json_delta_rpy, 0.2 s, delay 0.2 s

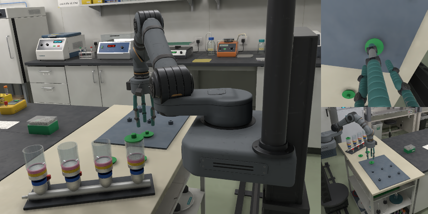R 455 -338 81, 0 1 -100, -57 -82 -1, 56. Base. Camera -38 846 564, 32 -90 -31, -95 -31 -6

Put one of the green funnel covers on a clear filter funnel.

{"arm": {"position": {"x": -0.1, "y": -0.1, "z": -5.3}}}
